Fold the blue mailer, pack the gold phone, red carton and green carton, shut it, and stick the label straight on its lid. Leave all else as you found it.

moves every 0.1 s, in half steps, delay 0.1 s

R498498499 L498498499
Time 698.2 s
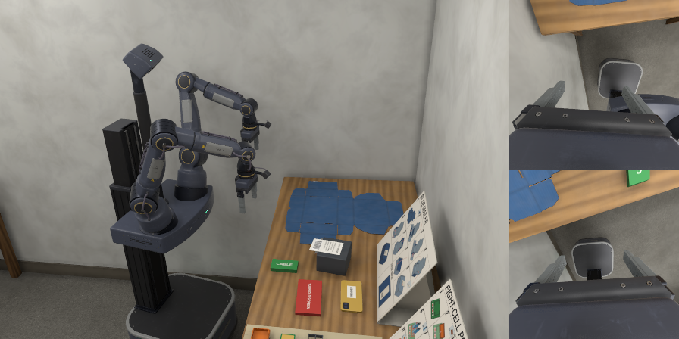C527 R483737643500600500462500408110e414648622 L488728742500600500461500408110e418644768

B504498506
B515494521
B529490539
B538488550
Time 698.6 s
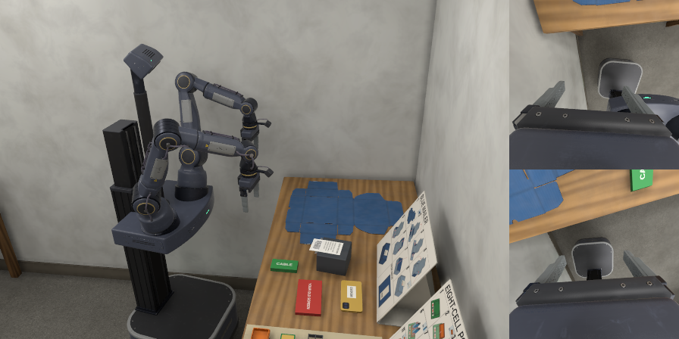C527 R491737645500600500468500405110e424648619 L489728744500600500467500406110e419644765

B540487553
B535488547
B524492533
L493498502
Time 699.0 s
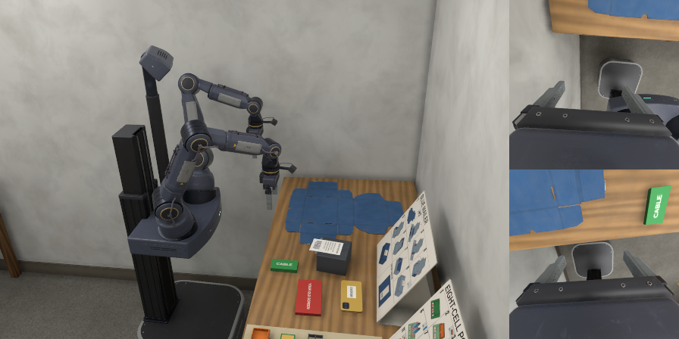C527 R510738649499600500480500402110e446648616 L495728747499600500480500402110e421644759

R492496504
hold
hold
hold
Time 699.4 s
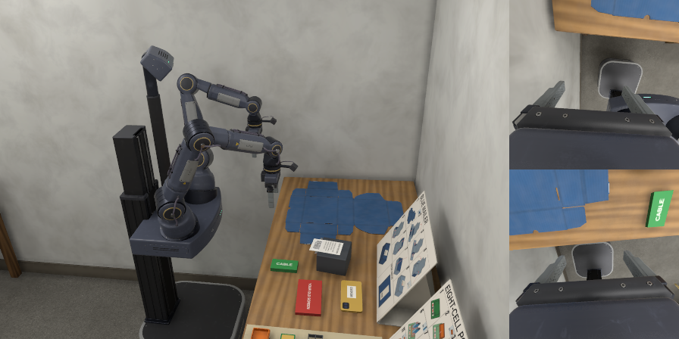C527 R509737650500600500481500402110e446648616 L494728748500600500480500402110e421644760

hold
hold
R499500502500496500500 L504502495498504499490
R509512521500478500500 L539520476493526495500
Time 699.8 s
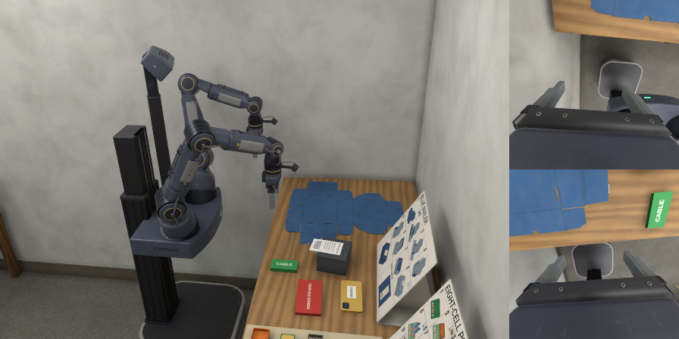C527 R510737650500600500482500402110e446649616 L495728747500600499479499402110e422644760

R524524539498458499500 L576538456488548491500
R529528547499448497500 L592548449486556491500
R529526549499446497500 L594548448485560488500
R525526548499446497500 L590546448483560487500
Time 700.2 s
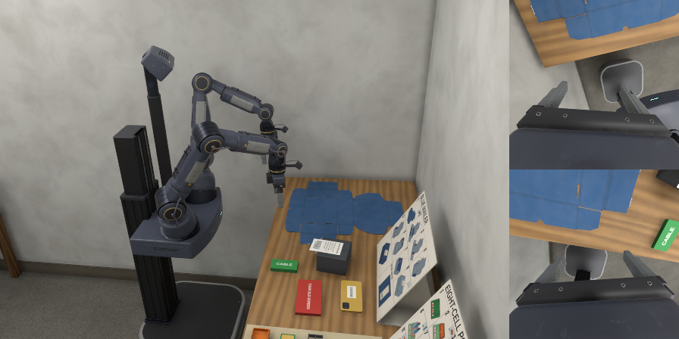C527 R516743660501600499518499402110e456653620 L514738737503599489443493418100e442644757

R524526550499446497500 L591546446483560487500
R527526548499448497500 L591546444485558488500
R527528548499446497500 L591546446485560488500
R527528547498448499500 L590546448483560487500
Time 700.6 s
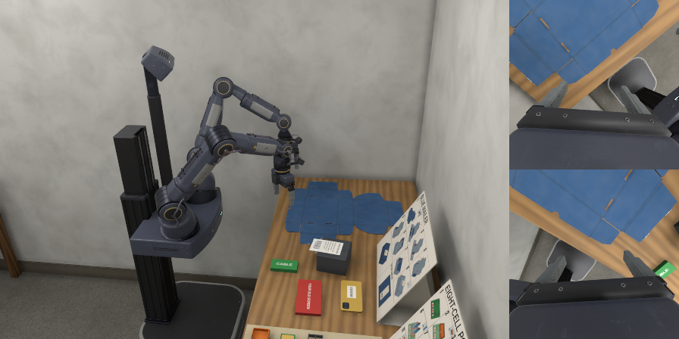C527 R522750671503600498556497417110e465660626 L534749726503597476412491453100e466651754

R527526548499448497500 L591546446483560487500
R527526547499446497500 L589546446485560488500
R527526548499446497500 L586548447485558488500
R527528548499446497500 L580560453485552490500
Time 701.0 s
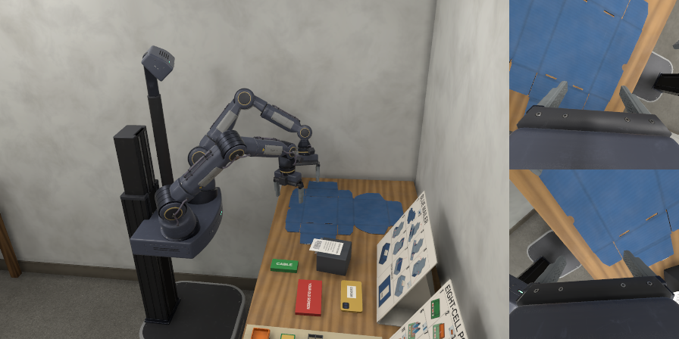C527 R528756682504600498584496447110e473668632 L554760714497593464400496498100e488668753

R527532547499450497500 L563570462488542491500
R526550540499460497500 L536572477494526493500
R521566529499470497500 L512568492
R513566511499488497500 L500552500
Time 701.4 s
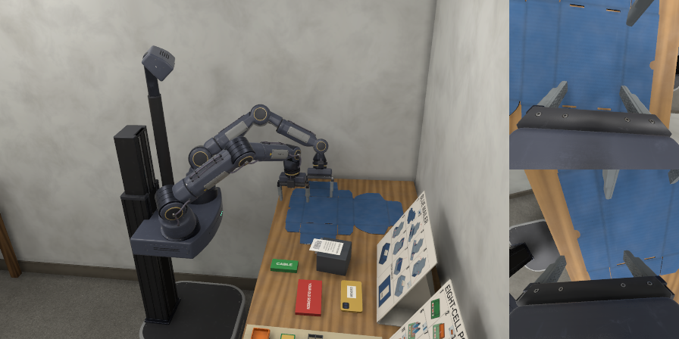C527 R534767691506600499597494475110e480678639 L563775709492591460402500519100e500685751

R505554498500504500500 L496532499
R500534494 L496516499
R500512496501504498500 L496514499
R501500498501502498500
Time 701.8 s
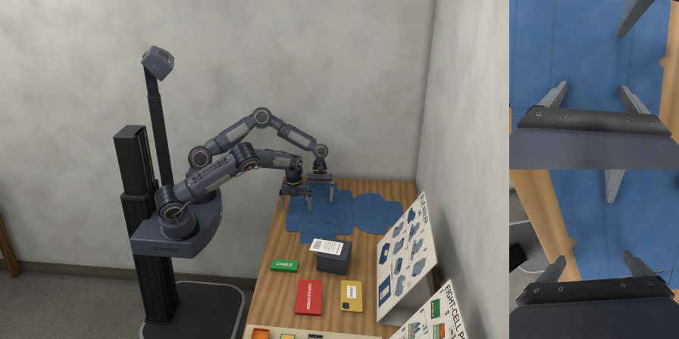C527 R535775690506600498596494473110e482682641 L563778710493591460402500519100e501686751

hold
R500500500
R504510501 L496516499
R508520501 L496520499
